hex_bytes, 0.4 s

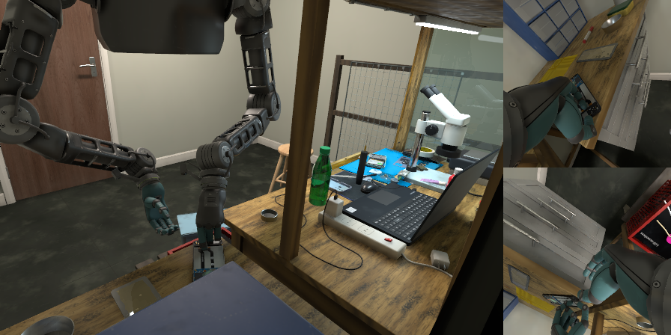R -209 466 706, 64 0 -77, 0 100 0, 31, tips 15 24 125, 21 69 125, 4 69 125, -12 70 122. L -91 475 631, 1 100 0, -4 0 100, 8, tips 19 -30 107, 18 -62 108, 6 -44 63, -10 -42 57. Base. Camera 516, 2 39 92, 100 -4 0

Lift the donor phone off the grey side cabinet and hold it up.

800800800800800800AD68008008008008008008008008008008008007777E57EE7FE805CF6FFF7F37FC8058008048038007F37F97FF7F17ED800800800
